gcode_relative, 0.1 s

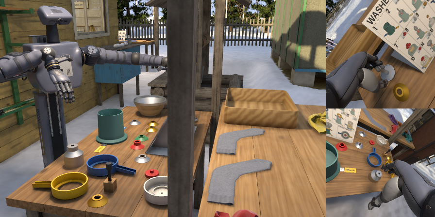R 466 -168 269, 0 0 -100, 100 0 0, 96, tips 15 -12 123, 21 106 124, 4 106 125, -13 107 122, -28 104 102. L 562 526 164, -1 0 -100, -100 -7 1, 30, tips 15 -25 124, 24 -70 126, 6 -70 125, -10 -40 66, -21 -39 60. Base. Camera 1705 -782 614, -67 68 -29, 72 70 -1

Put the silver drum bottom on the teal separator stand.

T2 G91 G1 X17.1 Y13.4 Z-7.3 A0.0 B0.0 C0.0 S32.4
